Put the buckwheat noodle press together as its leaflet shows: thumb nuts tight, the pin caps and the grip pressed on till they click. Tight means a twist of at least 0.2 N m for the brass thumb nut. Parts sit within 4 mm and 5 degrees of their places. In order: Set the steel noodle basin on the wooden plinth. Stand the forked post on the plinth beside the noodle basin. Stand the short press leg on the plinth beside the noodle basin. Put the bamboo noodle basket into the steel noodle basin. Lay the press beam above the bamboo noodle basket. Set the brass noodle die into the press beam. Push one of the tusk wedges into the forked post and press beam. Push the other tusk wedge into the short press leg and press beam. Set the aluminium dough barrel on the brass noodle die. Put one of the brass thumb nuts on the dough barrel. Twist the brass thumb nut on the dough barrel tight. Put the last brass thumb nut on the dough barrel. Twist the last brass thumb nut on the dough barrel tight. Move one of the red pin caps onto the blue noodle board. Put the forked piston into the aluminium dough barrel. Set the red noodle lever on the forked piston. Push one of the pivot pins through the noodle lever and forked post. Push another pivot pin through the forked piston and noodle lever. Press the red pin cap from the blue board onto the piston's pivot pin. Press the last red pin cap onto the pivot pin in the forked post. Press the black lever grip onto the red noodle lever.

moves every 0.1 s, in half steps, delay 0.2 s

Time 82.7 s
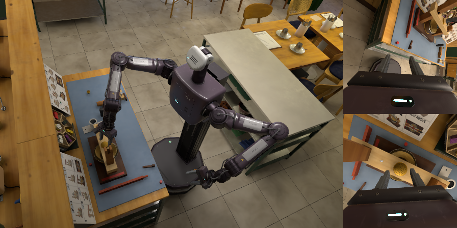C552 R444821435485597479419500558056e456737522 L568825388434573519460445574052e668737416

R521452560489524473500 L453528560461544511500e483516460
R525476588486534465500 L442532570462542517500e482528454
R530500609483540462500 L435534577463538523500
R531514617481542460500 L429536579467526526500
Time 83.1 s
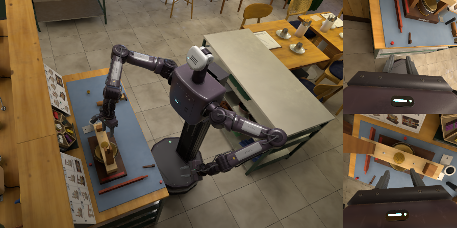C552 R449811447498596473432518571056e456737540 L557832401435574518492470595032e664740407

R528520615479542462500 L427538580473510526500
R526522610480540466500 L430540571478494517500
R525520606480538470500 L435544562481480508500
R525518606480540472500 L447548545486474500500
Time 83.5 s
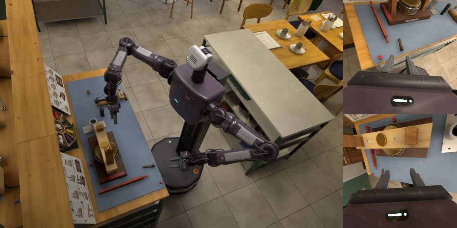C552 R455815472513589457466545582056e466749574 L540840417425565509505492600032e652751391

R524518610481542474500 L461550525493472491500
R522518610481540476500e638536592 L473542511497476488500
R521518606481538480500e646534571 L484530504497484490500
R519514592484534484500e629526547 L494516499497492494500e471518492
